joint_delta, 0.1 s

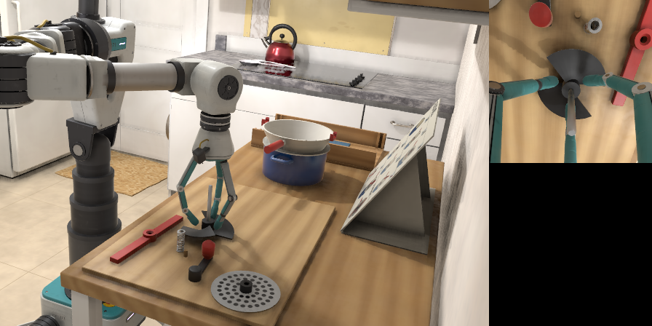R joints 101 66 -98 123 92 -87 -97, 504 -298 47, 0 0 -100, -90 44 0, 40, tips 0 -26 199, 23 13 200, -23 13 199. Torso joints 308. Base. Camera 861 -1174 531, -29 89 -35, 94 34 8

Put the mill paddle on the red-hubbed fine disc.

R500500500500500500500495t500503500i496499500m503498500 B500500500
